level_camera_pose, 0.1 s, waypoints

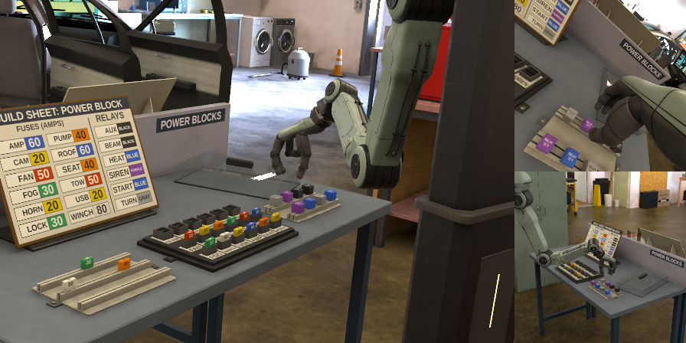R 131 509 1977, 0 100 -1, -83 0 55, 42, tips 19 25 149, 31 87 150, 8 87 150, -13 49 80. Base. Camera 613, 2 25 97, 100 -8 0
R533627744500600499417500555042t500500500i500500500m500500500r500500500 B500500500

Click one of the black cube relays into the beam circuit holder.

R533627744500600500417500555042m500499500r500500499 B522499468
